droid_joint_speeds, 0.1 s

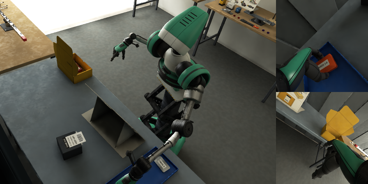R joints -39 14 65 134 82 -72 -39, 253 -454 874, 19 4 -98, 97 17 20, 72, tips 15 -12 123, 15 105 123, 6 43 74, -10 41 66, -21 39 59. L joints 54 40 -14 48 43 -58 -11, 652 518 822, 1 1 -100, -99 -14 -1, 51, tips 16 -12 125, 23 -78 125, 6 -78 125, -10 -42 56, -22 -42 51. Torso joints 230. Base. Camera 941 953 2059, -40 -60 -70, -89 45 12

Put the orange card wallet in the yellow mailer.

[0.00, 0.00, 0.00, 0.00, 0.00, 0.00, 0.00, 0.25, 0.000, 0.000, 0.000, 0.000, 0.000, 0.000, 0.000, 0.000, 0.000, 0.000, 0.000, 0.000, 0.000, 0.000, 0.000, -0.01, 0.10, 0.03, 0.27, 0.02, -0.23, 0.07, 0.62, 0.000, 0.000, 0.000, 0.000, 0.000, 0.000, 0.000, 0.000, 0.000, 0.000, 0.000, 0.000, 0.000, 0.000, 0.000, 0.000, 0.000, 0.000, 0.00]
